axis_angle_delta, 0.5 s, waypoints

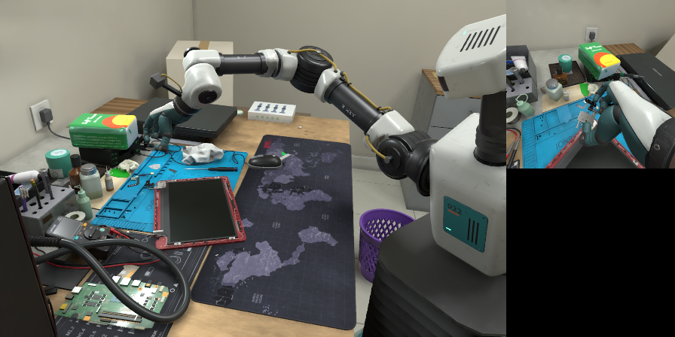R 546 -600 128, 44 6 -90, 5 -100 -4, 29, tips 17 17 107, 17 77 108, 6 44 64, -10 41 57, -22 42 52. Camera 834 280 560, -49 -73 -47, -84 55 3

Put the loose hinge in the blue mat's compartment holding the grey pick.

position: -3.2 -8.9 -5.5; rotation: 0.04 0.40 -0.91 33.5; gripper: 1.3; thumb: 0.0 0.5 -0.1; index: 0.0 -0.4 -0.1; middle: 0.0 0.0 0.0; ring: 0.0 0.0 0.0; little: 0.0 0.0 0.0
